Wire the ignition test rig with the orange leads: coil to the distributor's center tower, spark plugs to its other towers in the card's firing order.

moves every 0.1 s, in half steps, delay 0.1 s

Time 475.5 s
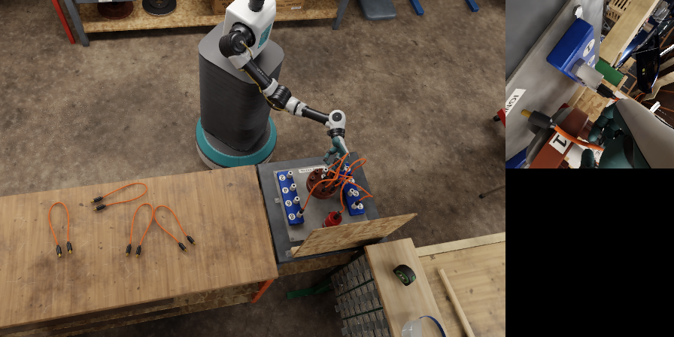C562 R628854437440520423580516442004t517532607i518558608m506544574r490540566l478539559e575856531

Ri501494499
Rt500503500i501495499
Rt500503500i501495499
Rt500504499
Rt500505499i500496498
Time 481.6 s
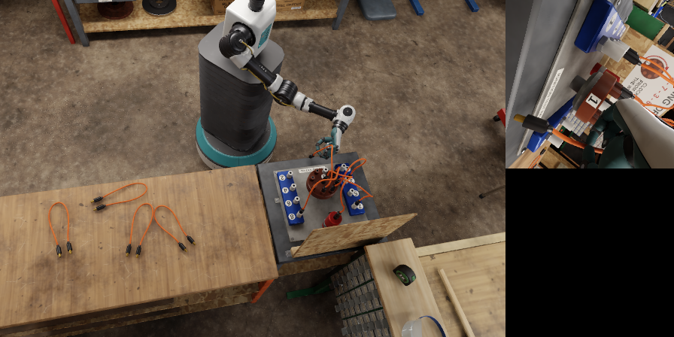C562 R615855456409520463541517410000t517537606i519553608m507544565r490542558l478540553e582849533

R516492509t500491502r500499505
R524488515t500497500i500503500m500499504r500500502
R530484517r500500501
R537476520i500499500r500500501
R542466521
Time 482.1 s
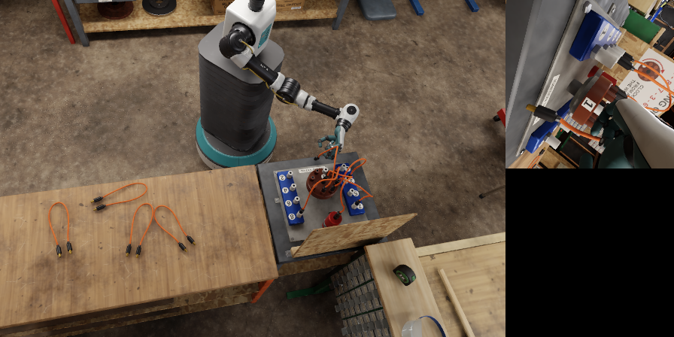C562 R621853458409520463541517410014t517526607i517568608m506543574r490540565l479539559e586842533

R539464518
R531468515
R516480509
hold
hold
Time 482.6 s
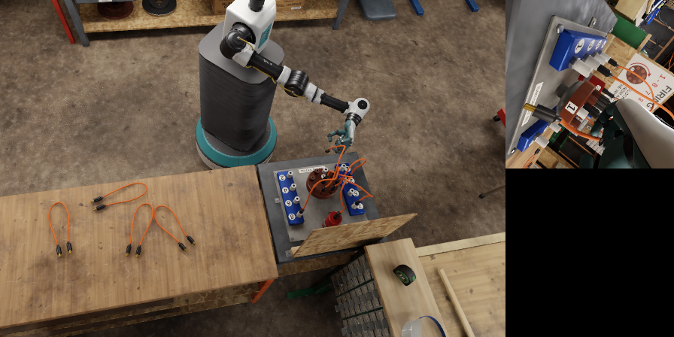C562 R629847461409520463541516410014t517526606i517568608m506543574r490540566l479539560e591831533

R498496503
R499496504
hold
hold
hold
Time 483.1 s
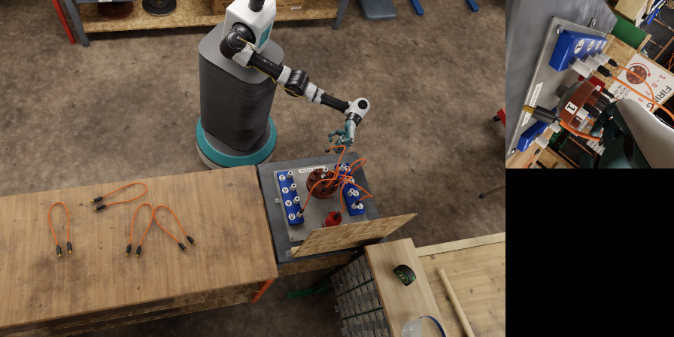C562 R629847462409520463541517410014t517526606i517568608m506543574r490540566l479539560e591830533

hold
hold
hold
R490502497500494500500
R480506490500490500500
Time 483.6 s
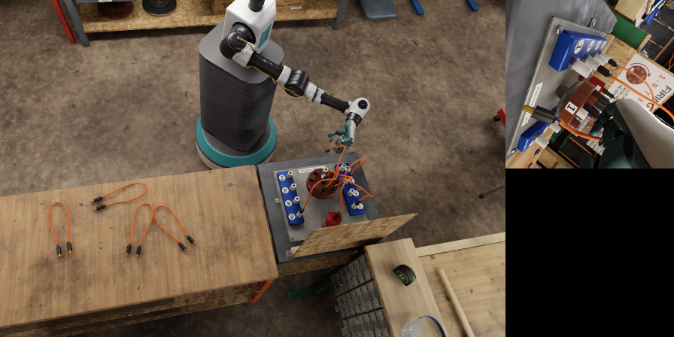C562 R629847461410520462541517410014t517526606i517568608m506543574r490540566l479539560e591833533

R469512482500484500500
R464510478498480499500
R458514477499478502500
R459512478499478502500
R467514481500480500500
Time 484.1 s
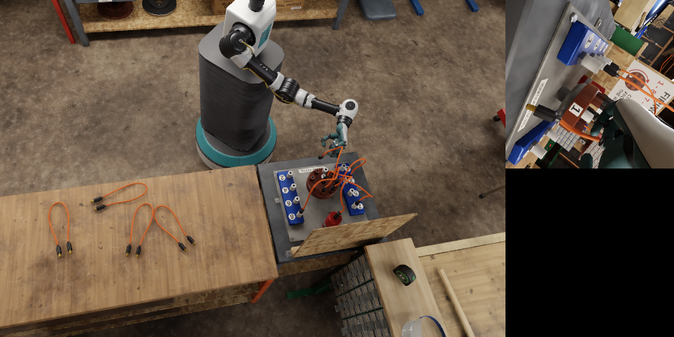C562 R622850456416521450553517417014t517526606i517568608m506543574r490540566l479539560e582850536

R473516486498484499500
R483518493
R494520498
R499516502
R500512503
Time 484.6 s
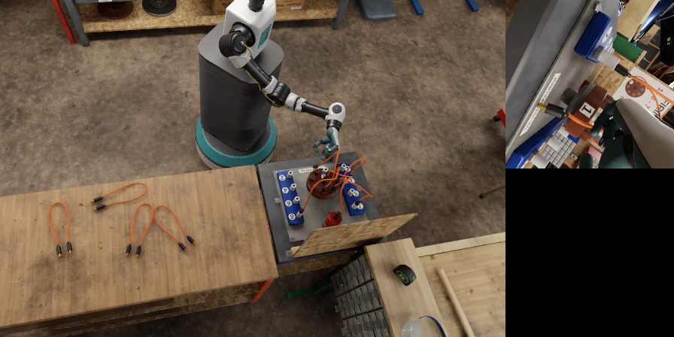C562 R616856452422520441562516423014t517526606i517568608m506543574r490540566l479539560e575860538

R499506504
R500500503500498500500
hold
hold
hold
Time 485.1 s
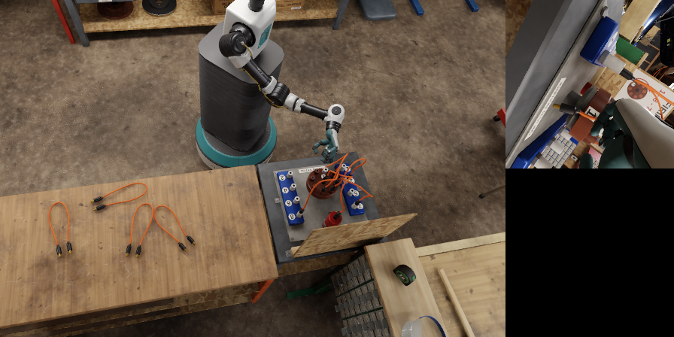C562 R616858452422520440563516424014t517526606i517568608m506543574r490540566l479539560e574860538

Rt498489501i498512501
Rt498483510i498519513
Rt498484512i498517512
hold
hold
Rt499498501
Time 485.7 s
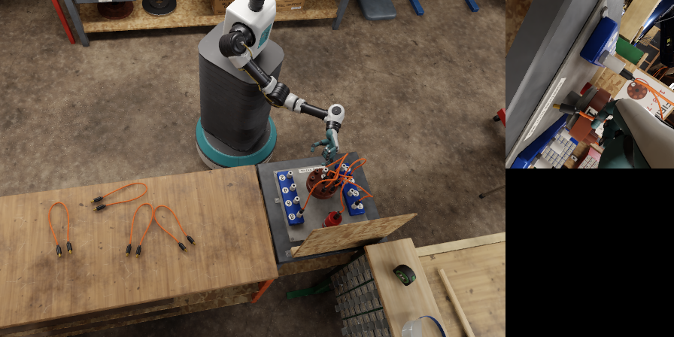C562 R616858452422520440563516424042t515508618i515587620m506543574r490540566l479539560e574860538

Rt500499500
Rt500499500
hold
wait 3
R505494506
R511494508
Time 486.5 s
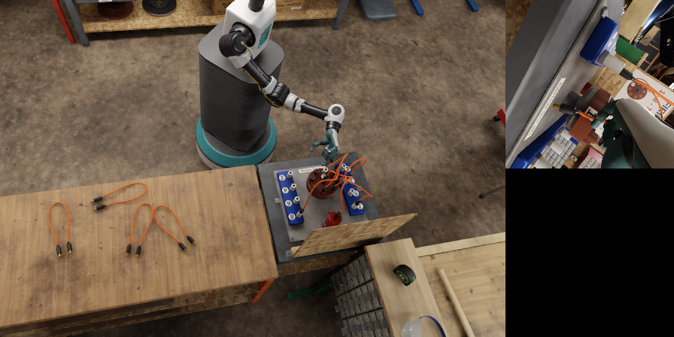C562 R616858452422520440563516424043t515507619i515587620m506543574r490540566l479539560e574860538

R519492511
R522492514
R525490516
R527490514
R527492514
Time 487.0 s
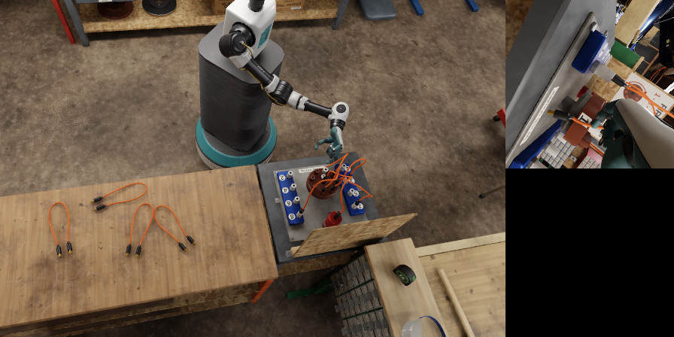C562 R622857454422520440563516424043t515507619i515587620m506543574r490540566l479539560e578857539

R525492513500500500500
R521494513
R516492509
R510494507
hold
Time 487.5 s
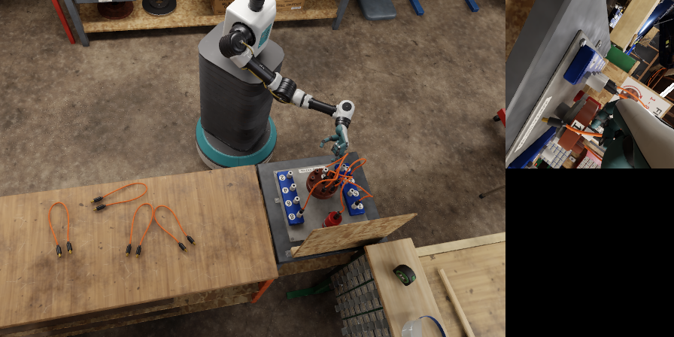C562 R628856457422520440563516424043t515507619i515587620m506543574r490540566l479539560e581852539

hold
hold
R495470504509496501500t501507493i502488487
R494440505518492503500t501512487
R491416506526484504500t501511489i501490490
R489414505534474505500t501509494i501492498
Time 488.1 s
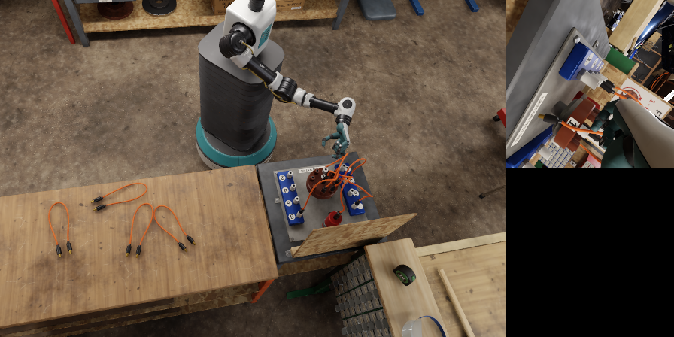C562 R627850457424523440565522427030t516514613i516576610m506543574r490540566l479539560e583851539

R486426505535464503500t501505498i500495500
R485444507532458501500i501496500
R482476507524452500500i500499500
R482504507517448497500t500501500
R481540506510446497500t500499500i500499500
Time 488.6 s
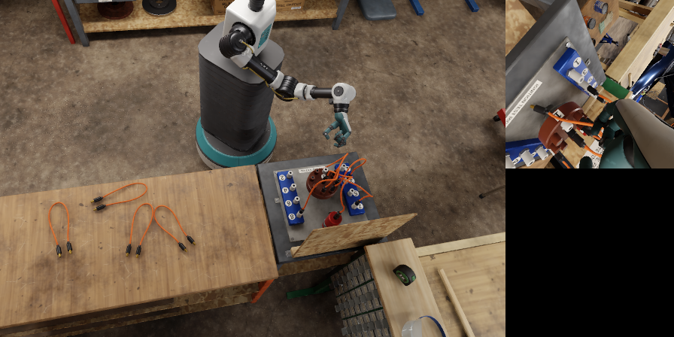C562 R625836457445540427583539460018t517523606i517569608m506543574r490540566l479539560e583850540

R481564506502446494500t500505499i501493498m500500499r500501499l500500499
R482588507495448494500t500502500i500499500m500501500r500501500l500499500
R482600507491452491500t501507499i501495498m500500499r500500499l500500499
R486592505490464493500t500499501i499504501m500500501r500500501l500500501
R489572505490474493500
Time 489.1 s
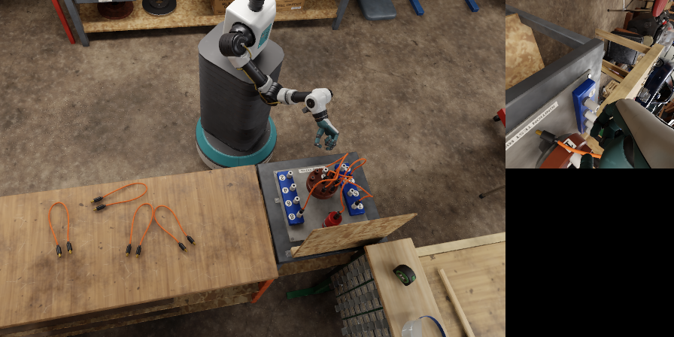C562 R622854458486542410593536502013t517527606i518565607m507544574r490541566l478539559e566869545

R495540504
R498514503498496499500t500499500
hold
hold
hold
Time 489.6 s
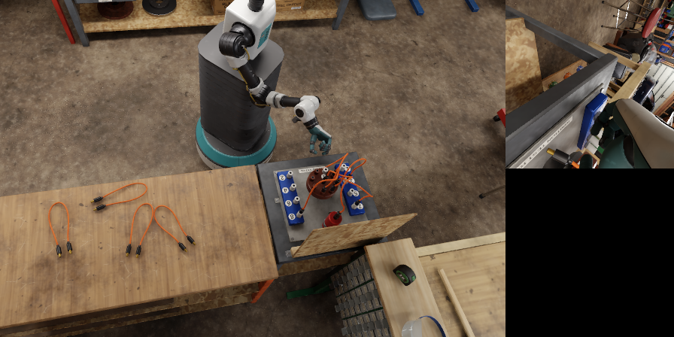C562 R621865458498539408594533512016t517525606i517569608m507543574r490540566l478539560e557876547

R498502489
R499508474
R496514458500498503500
R494516451
R493516448499498502500
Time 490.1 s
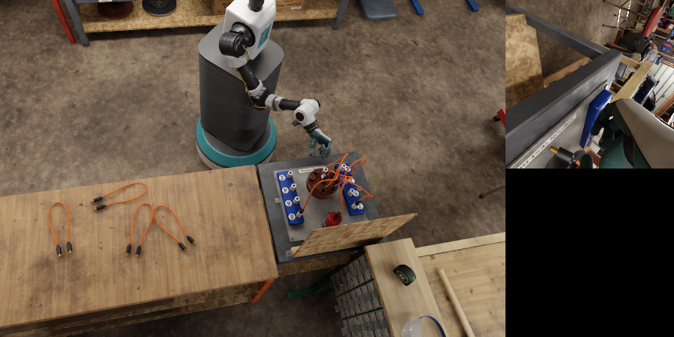C562 R621867451498539408593534513016t517525606i517569608m507543574r490540566l478539560e554876539

R497516453499498502500
R497512463
R499508474
R498506479
R500504480
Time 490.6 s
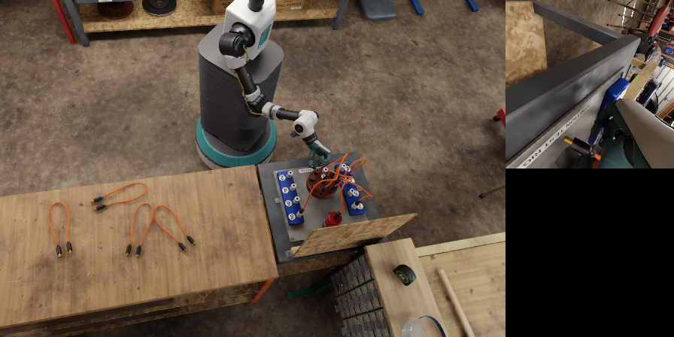C562 R620871441499539408593535513016t517525606i517569608m507543574r490540566l478539560e551875532

R500502483
R500502490
R498500496
hold
R499496502
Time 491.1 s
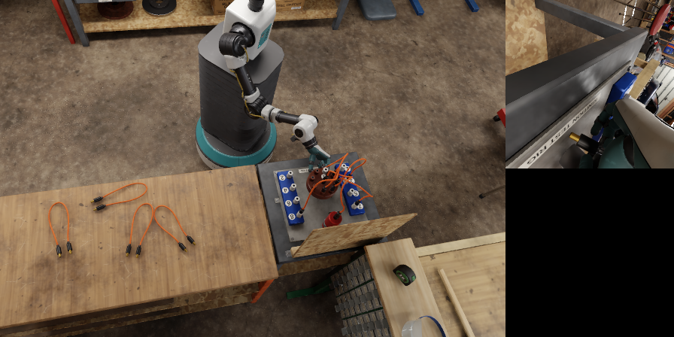C562 R620873437499539408593535513016t517525606i517569608m507543574r490540566l478539560e550874529

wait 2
Rt501505500i501495500
R498496503
Ri501495500
R498496503t500502500i500495500
Ri500495500
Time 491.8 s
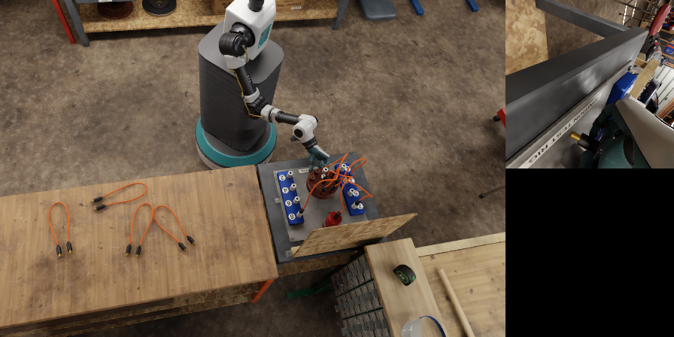C562 R620873437499539408593535513008t518530606i518563608m507543574r490540566l478539560e549874528

Rt500502500i501495500
Rt500503500i501495500
R500494503t500505497i501494497m500500499r500500499l501500499
R500484503t502518489i503483488m500500497r500500497l501500497
R500476503t504528480i506475478
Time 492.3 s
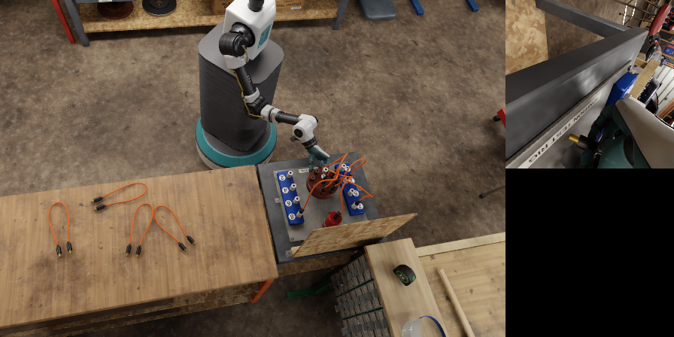C562 R620873437499539408593535513004t517532606i518559608m507543574r490541566l479539560e549874528

R498480503t505529479i507474477m500500497r500500497l501500497
R499484502t504530478i506471476m500500497r500500497l501500497
Rt503530479m500500497r500500497
Rt503529479m500500497r500500497l500500498
Rm500500497r500500497l500500498
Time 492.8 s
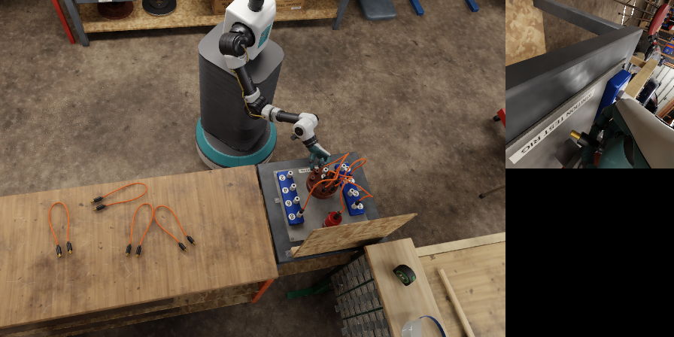C562 R620870437499538408593535513001t519535605i518560607m507543569r490540561l479539555e550874528

hold
Rm500500497r500501497l500501498
hold
hold
R499492502m500501498r499501499l500501499
R492474504503496502500
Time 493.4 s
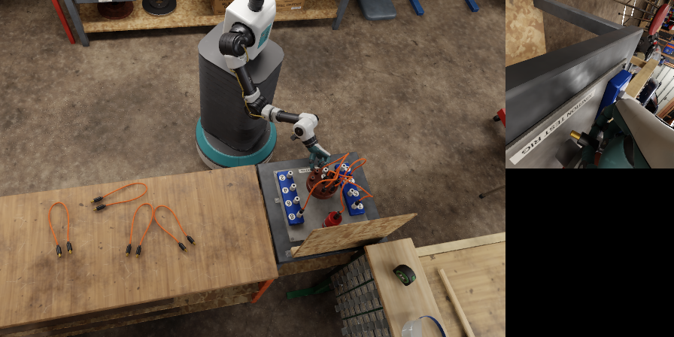C562 R620870437499538408593535513001t518535605i518560608m507544565r490541557l479540552e550874528

R484452505505488504500
R467432501506476505500t503527480i507469475m500501499r500501499l500501499
R454428499511468508500
R450436493514462508500
R454444489515462503500
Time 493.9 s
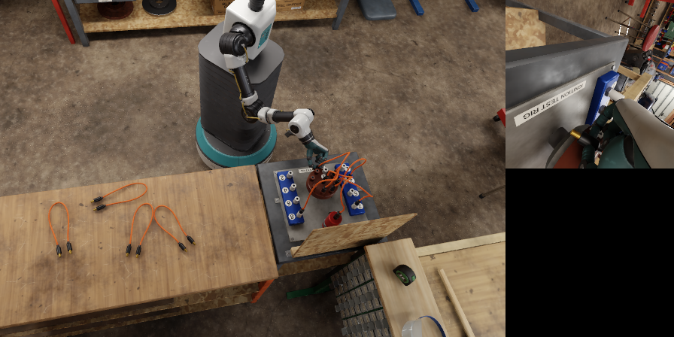C562 R614860438510543411588538529001t518536605i518561608m507545562r490542556l478542551e545871518

R456450485514464501500
R460456483512468497500
R463460476512468494500
R464466468511470488500
R463470458510472483500
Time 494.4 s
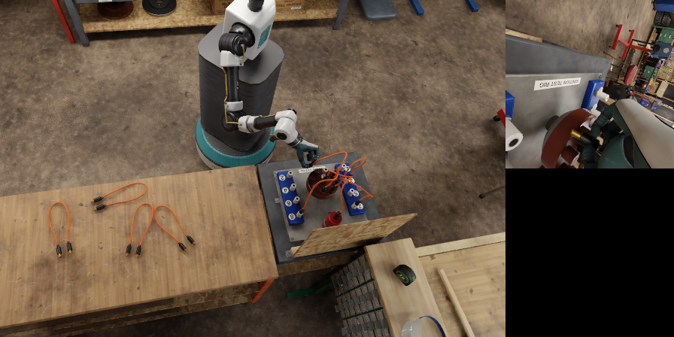C562 R605849433536553423575533558001t518536605i518561608m507545562r490542556l478542551e521858495

R465478450509474477500
R468484439507478470500
R471490432503480465500
R474498427500486463500
R480504426497490460500i508469474r500501500
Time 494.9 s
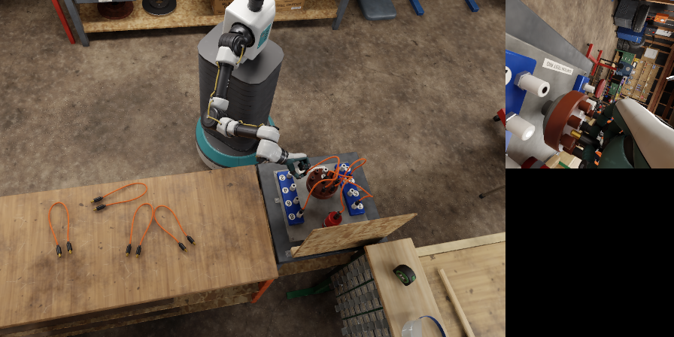C562 R597845417565544438565511575001t518536605i518561608m507545562r490542556l478542551e501840485

R486512431494494464500
R490518439494498468500
R495524462495500479500
R498528486
R499524502498500499500
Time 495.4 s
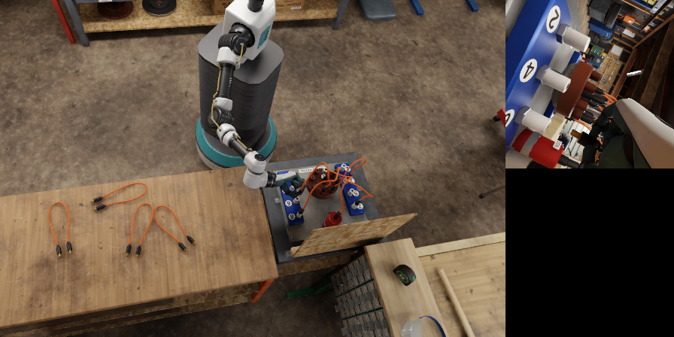C562 R594849402576524439563497577001t518537605i518561608m507545562r490543556l478542551e508839483

R499520504
R499510504
hold
hold
hold
hold
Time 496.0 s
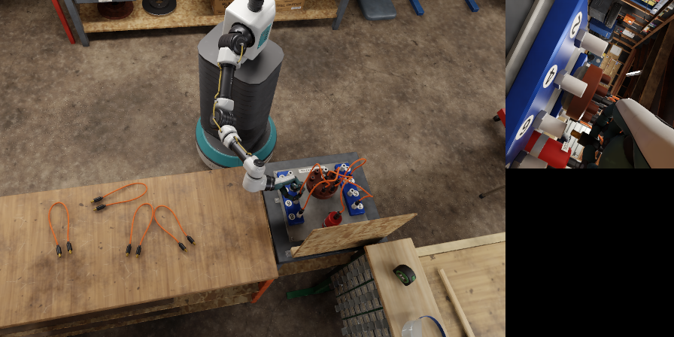C562 R594853401576524439563497577001t518537605i518561608m507545562r490543556l478542551e509840483

hold
hold
R498494506
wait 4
R500496503
hold
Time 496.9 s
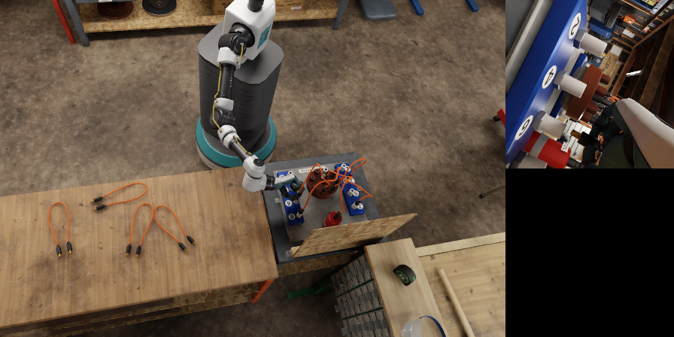C562 R594853402575524439563497577001t518537605i518561608m507545562r490543556l478542551e509840483

R499500502497500500500
R497504500498498503500
R497506500496498505500
R499506502
R500508503
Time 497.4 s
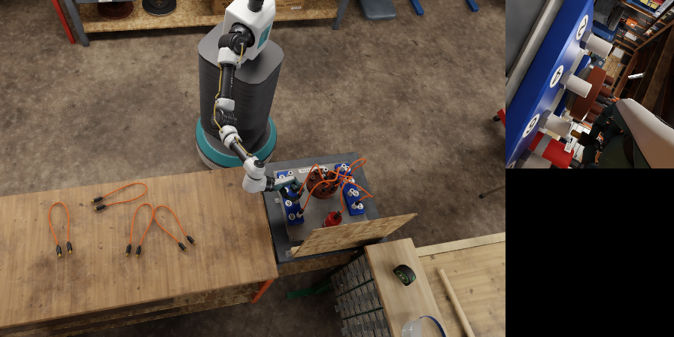C562 R594855401576524439563500578001t518537605i518561608m507545562r490543556l478542551e510840483

R499508504
R499506504
R499504504t504526481i508469473
hold
hold
